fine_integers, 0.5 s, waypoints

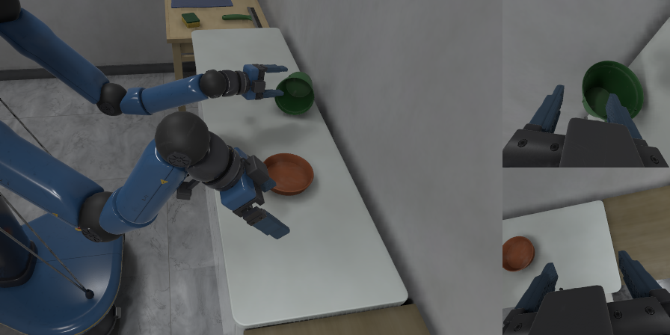R 667 -453 265, 64 0 -77, 0 -100 0, 94. L 829 127 138, 95 25 -17, -11 -23 -97, 66. Camera 529 -858 789, 16 68 -71, 98 -17 5
66672,-45275,26458,29509,-17,10699,9400,82940,12687,13836,-15924,9910,-10803,6554

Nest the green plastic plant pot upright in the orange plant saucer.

66677,-45274,26456,29509,-17,10700,9400,89847,14563,13140,-15960,9834,-10733,6554
